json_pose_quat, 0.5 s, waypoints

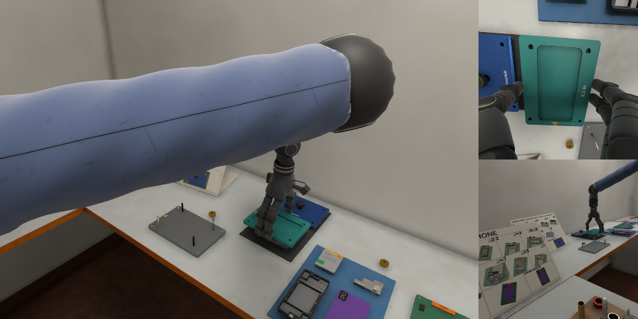R 876 -376 65, -1 0 -100, -99 13 1, 122, tips 0 -75 177, 15 70 178, -15 70 178. Base. Camera 119 -641 695, 78 42 -47, 49 -87 4
{"arm": {"position": [0.876, -0.376, 0.065], "rotation": [0.004, 0.661, -0.750, -0.004], "gripper": 0.122, "thumb": [0.000, -0.075, 0.177], "index": [0.015, 0.070, 0.178], "middle": [-0.015, 0.070, 0.178]}, "base": [0.000, 0.000, 0.000]}

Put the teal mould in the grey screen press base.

{"arm": {"position": [0.875, -0.374, 0.076], "rotation": [0.005, 0.661, -0.750, -0.005], "gripper": 0.107, "thumb": [0.000, -0.052, 0.179], "index": [0.015, 0.054, 0.180], "middle": [-0.015, 0.054, 0.180]}}
